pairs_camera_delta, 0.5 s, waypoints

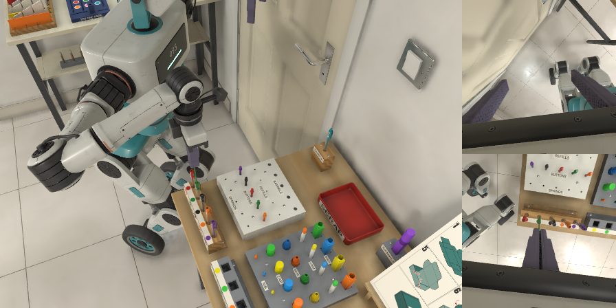R -96 19 996, 0 62 78, 38 72 -58, 1. L 87 -488 1285, 0 62 78, -32 74 -59, 128. Base. Camera 988, 0 -62 -78

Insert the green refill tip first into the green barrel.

R: position x=+0 y=+49 z=+61 rotation rx=+0.1 ry=+0.1 rz=+0.0 grip=-1 | L: position x=+0 y=+0 z=+0 | base forward=+0 left=+0 turn_left=+0.0
